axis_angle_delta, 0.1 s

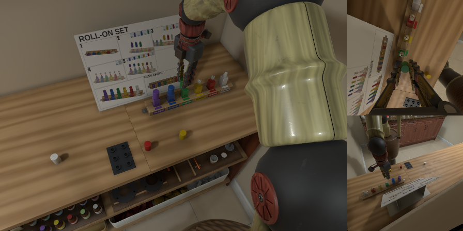R 617 302 152, -2 0 -100, -46 -89 0, 23. Base. Camera 11 172 796, 55 14 -82, 33 -94 6

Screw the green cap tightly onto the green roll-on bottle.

position: 2.8 -0.4 -0.4; rotation: 0.03 -0.03 1.00 17.0; gripper: 1.4
base: 0.0 0.0 0.0
